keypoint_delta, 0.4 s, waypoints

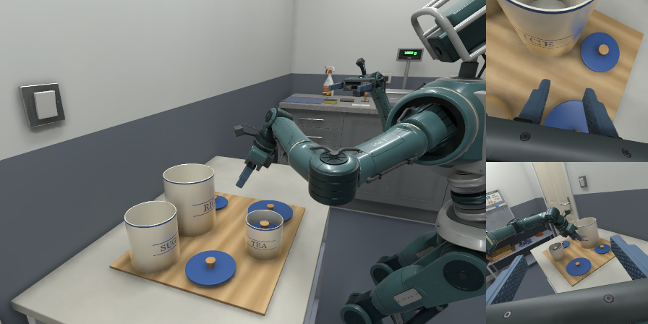R 382 130 1144, -76 7 -65, -64 6 76, 110. L -1 360 821, -47 87 10, 18 -2 98, 44. Base. Camera 505, 0 35 94, 100 0 0

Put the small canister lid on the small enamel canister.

R500500500501500500500500500 L432509568498497502495497503 B500500500
